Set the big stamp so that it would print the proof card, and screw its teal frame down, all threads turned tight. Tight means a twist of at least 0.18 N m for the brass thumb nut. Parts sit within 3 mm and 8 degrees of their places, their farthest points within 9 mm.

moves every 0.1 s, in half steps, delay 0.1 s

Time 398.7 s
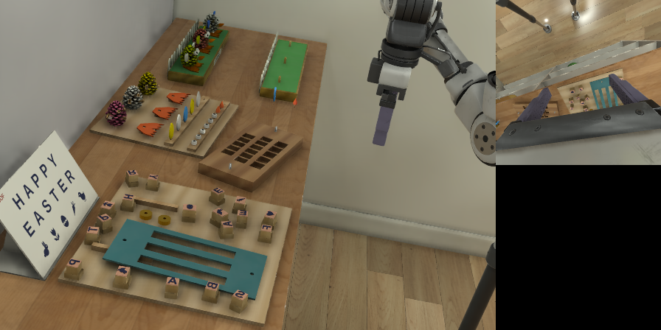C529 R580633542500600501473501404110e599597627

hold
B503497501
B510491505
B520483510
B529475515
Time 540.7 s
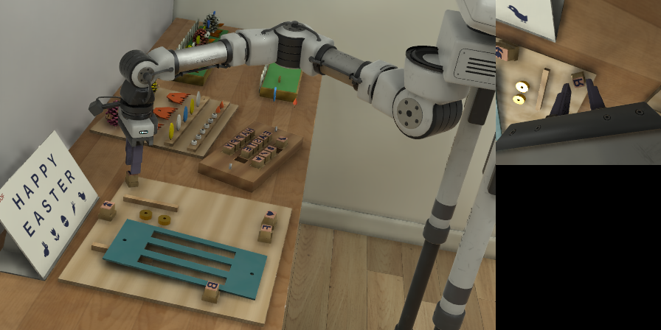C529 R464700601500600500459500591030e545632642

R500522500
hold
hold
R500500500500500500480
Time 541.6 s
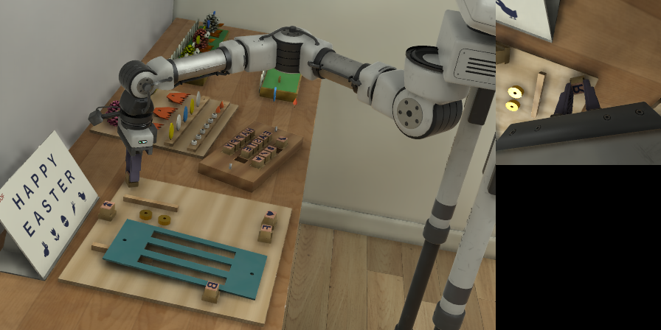C529 R464705601500600500460500591020e545635641

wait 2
R500486500
R500468500500502500500e500492502
R509444504500510500500
R519430510500520500500
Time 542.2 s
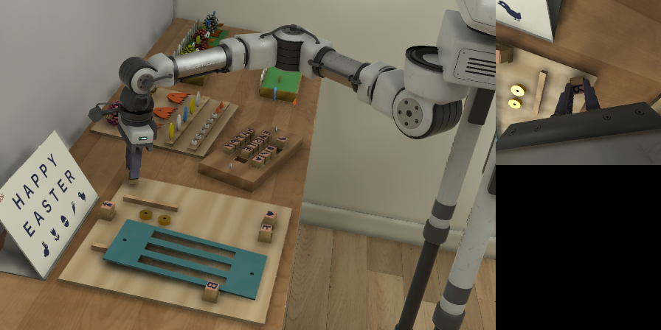C529 R464702601500600500460500592020e545634642

R533444520500538500500
R546470525500554498500
R553490530500564498500
R556496533500566500500
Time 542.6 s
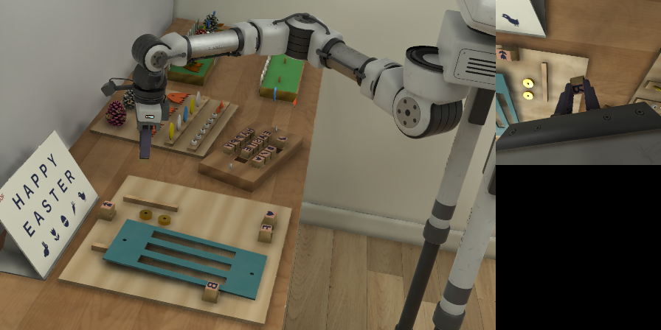C529 R471691605500600500486500599020e551627647

R558498533500566500500
R560498532500568500500
R558500531500568498500
R558500531500568498500
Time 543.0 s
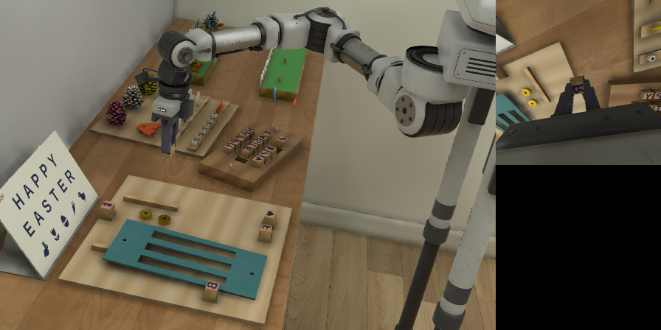C529 R484690612499600500536500593020e563625655

R558498533500568500500
R558498533500568500500
R558498533500568498500
R558500531500568498500e561496520
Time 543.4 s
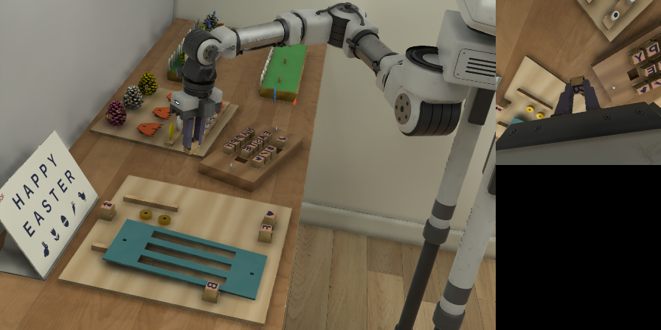C529 R497690619500600500578500563020e576622661

R558500531500568500500
R558498533500566500500
R558498533500566500500
R556498531500568500500
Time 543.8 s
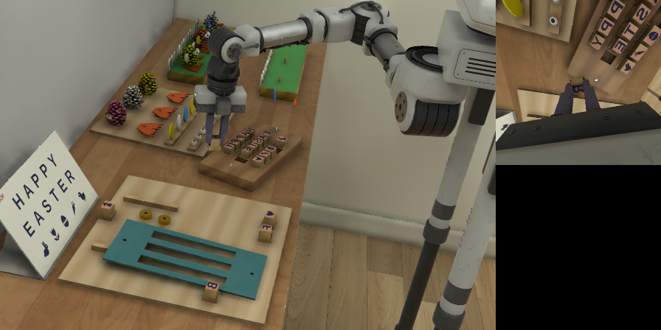C529 R510690626500600500599500517020e591621665

R556498531500566498500
R551502530500560498500
R539520522500546500500
R528538515500532500500
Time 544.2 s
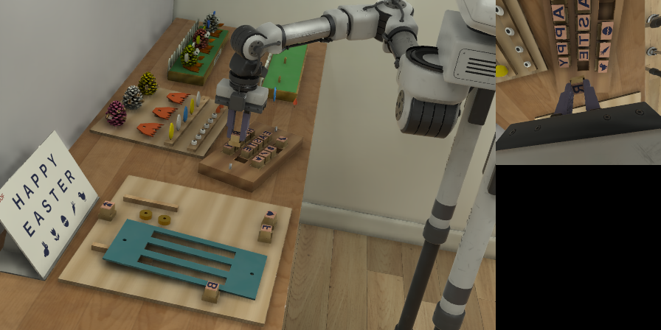C529 R522690633500600500595500468020e604618666

R514542507500516500500
R504534501
R500518500500500500500
hold
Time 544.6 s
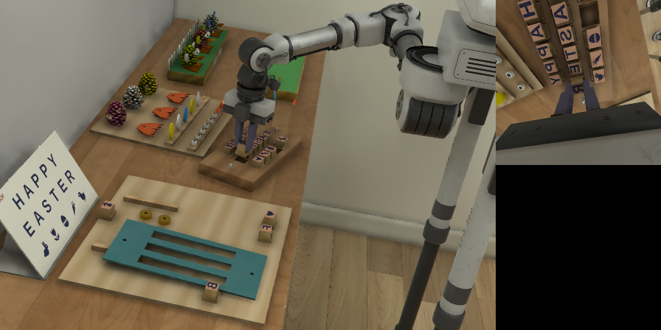C529 R526698634500600500589500455020e608621666

hold
hold
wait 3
R500508500
R498514498
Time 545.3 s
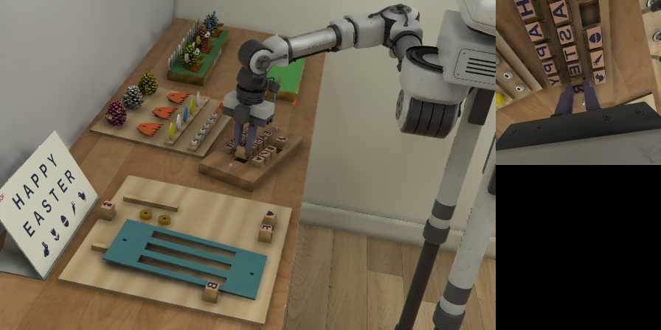C529 R525698634500600500589500455020e608621666

R498520498
R500522500
R502520502
R500516500
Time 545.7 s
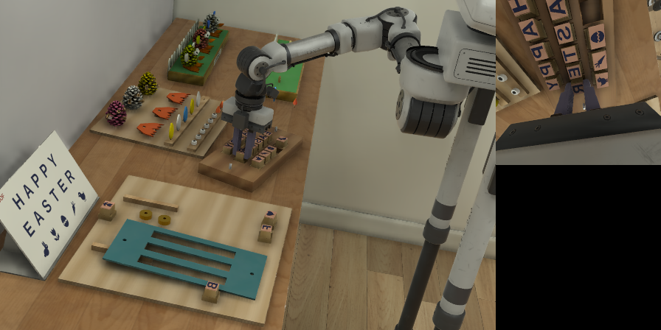C529 R525703634500600500589500455020e607623667

R500508500
hold
hold
R500500500
hold
hold
hold
R500500500500500500510
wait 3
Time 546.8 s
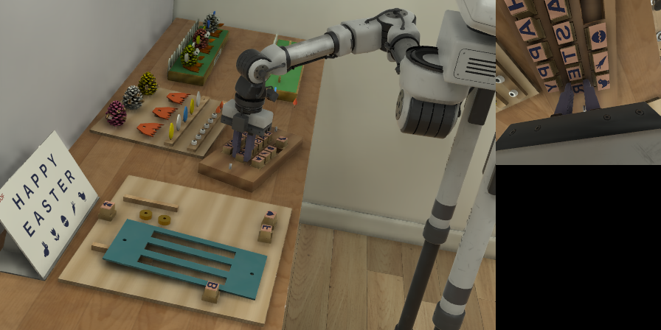C529 R525704634500600500589500455020e607624667

hold
hold
R500496500
R500484500
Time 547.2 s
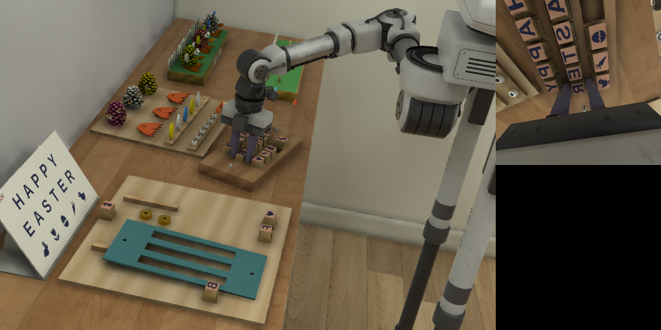C529 R525704634500600500589500455030e607624667

R495468497
R485450487500498500500
R469448468
R442470441500496500500
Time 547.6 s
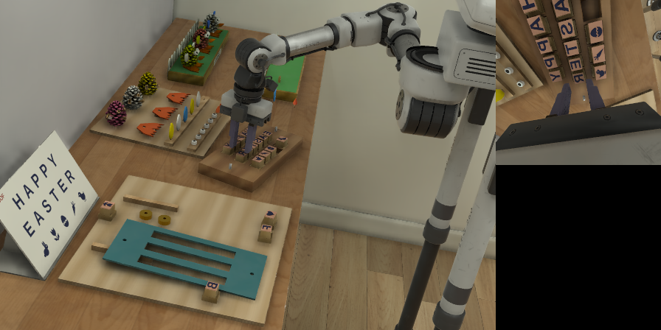C529 R523696632500600500589500455030e606621666

R422490422500492500500
R412500414500492500500
R409500411500494500500
R409500411500492500500
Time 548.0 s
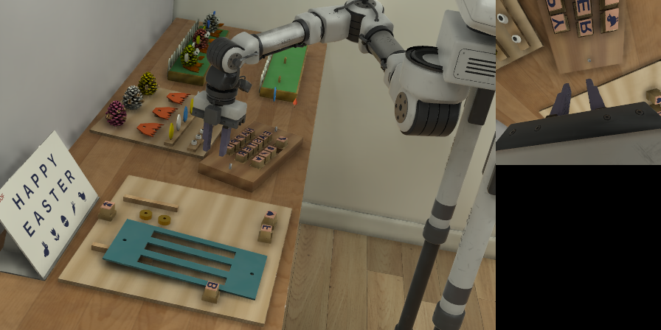C529 R506693616501600500591499460030e585619663

R409500411500492500500
R411502410500492502500e394516445
R411502410500492502500e399522438
R410500413498492500500e403516429
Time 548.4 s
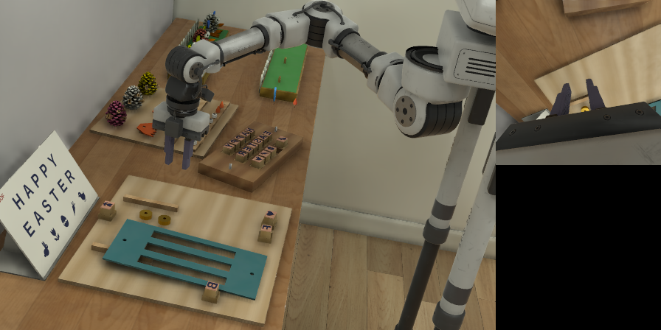C529 R487693596501600500594500465030e560621652

R410500413498494500500e410510421
R412502412500494502500e414510412
R417502416500492502500e426514413
R425504426500492502500
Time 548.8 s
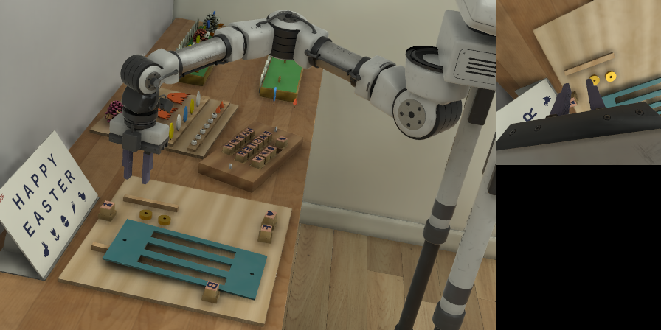C529 R467693577501600500595499470030e539624635

R444508447
R469518472
R488522490
R496514499
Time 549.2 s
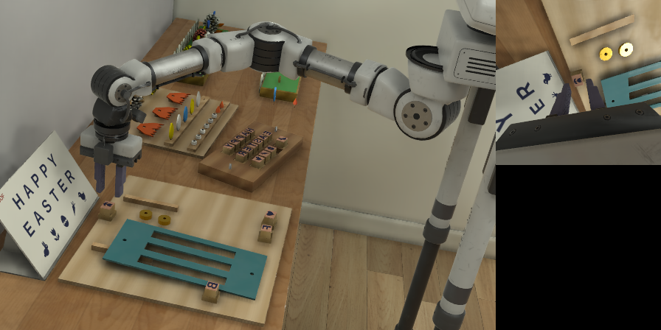C529 R457696566500600500596500473030e529627620

hold
hold
hold
hold
R500508500500496500500
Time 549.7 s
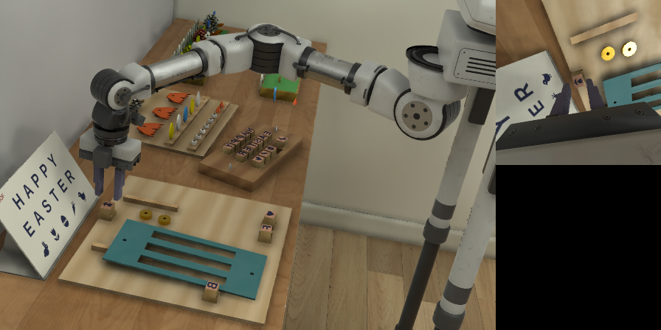C529 R456697566500600500596500473030e529628620

R500516500500492500500
R500528500500494500500
R500534500500496500500
R500530500
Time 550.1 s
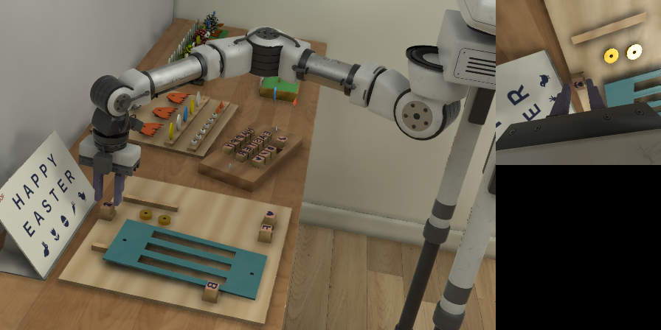C529 R456701566500600500597500477030e528630620

R500520500
R500510500
R500504500
hold
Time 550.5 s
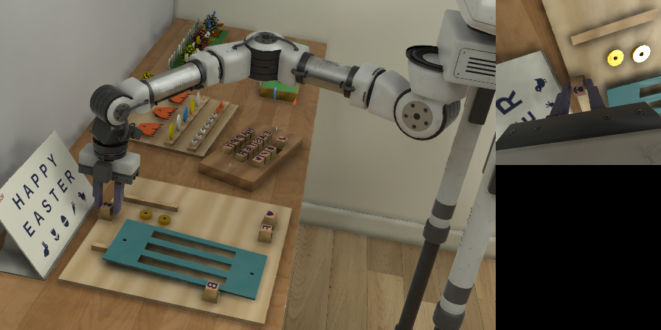C529 R456705566500600500597500477030e528632619

R500500500500500500480
hold
hold
hold
hold
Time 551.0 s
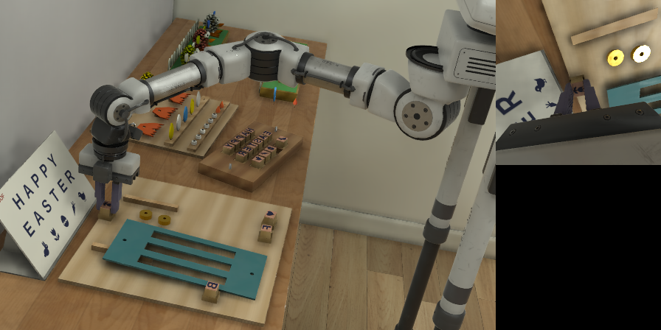C529 R456705566500600500597500477020e528632619

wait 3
R500486500
R502468502500498500500
R510444510500490500500
R521432522500480500500
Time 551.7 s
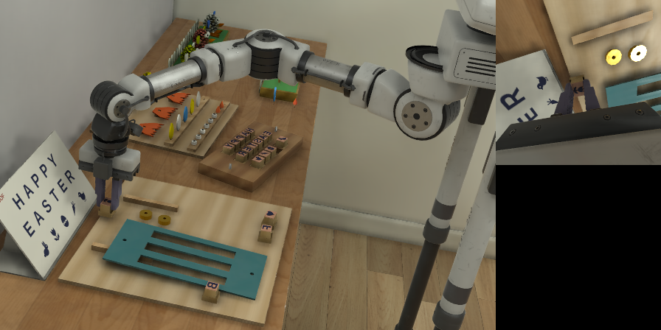C529 R456702566500600500598500478020e528631620

R541446540500462500500
R559470557500446498500
R569488567500436498500
R572496569500434498500
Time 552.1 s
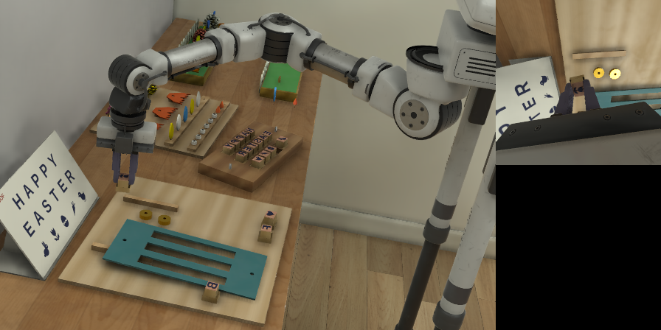C529 R465691575499600500600501505020e536624631

R572498569500434500500
R572500569500434500500
R572500571500432498500e574506560
R572500569500432498500e580506557
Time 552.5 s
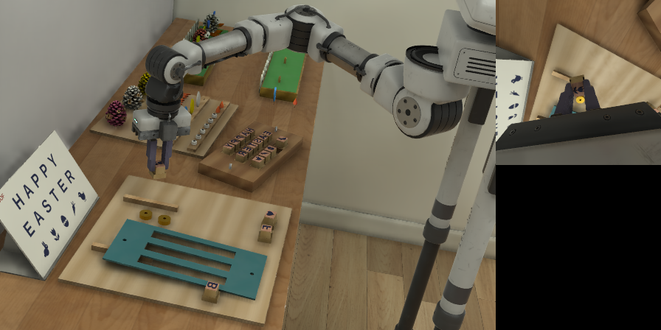C529 R481691590499600500585501553020e551623647

R572500569500434500500e583506552
R572498571500434500500
R572498571500432498500
R572498569502432498500
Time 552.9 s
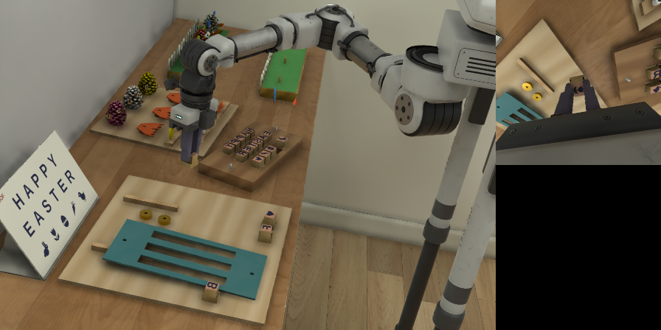C529 R497690605499600500549501587020e570624658

R572500569502434500500
R570500569500434500500
R570498569500432500500
R572498569500432498500
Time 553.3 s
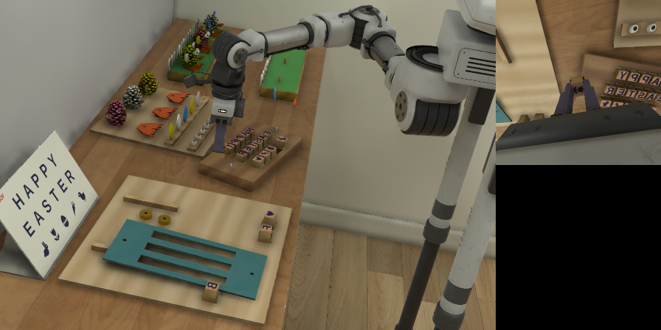C529 R513690620500600500500500600020e591624665

R571500567500434498500
R569500567500436500500
R567498565500436500500e595508496
R567498564500438500500e590514491
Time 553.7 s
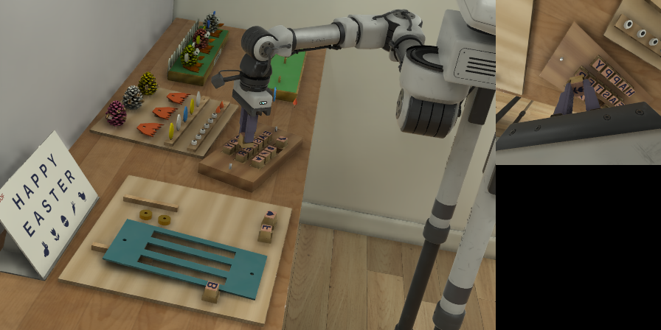C529 R528690635500600500452500588020e613625667

R566500562500440500500
R562504560502442498500
R549520547502454498500
R531538532500468500500
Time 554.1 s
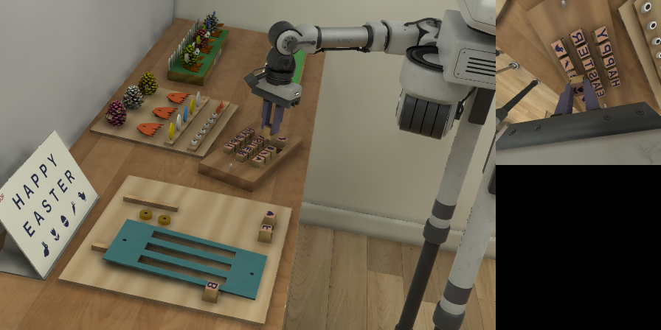C529 R542690648500600500418500558020e631627664

R515542515500484500500
R505534505
R500518500
hold
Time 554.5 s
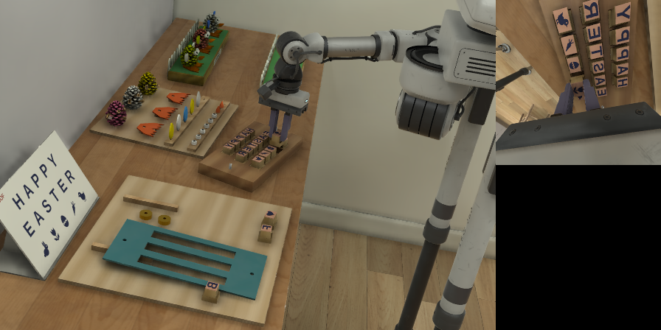C529 R547698653500600499411501545020e636631663

hold
hold
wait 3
R498512498
R497524497
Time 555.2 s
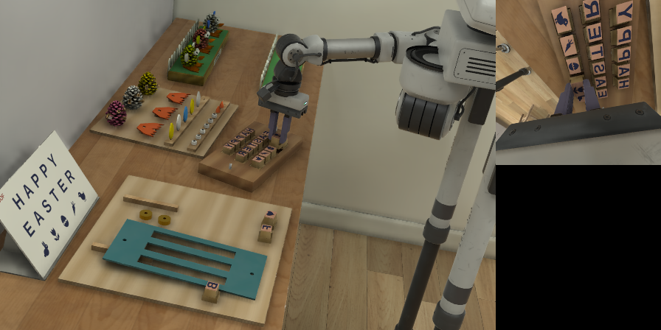C529 R547698653500600500411500545020e636631663

R499526496
R500524500
R500516500
hold
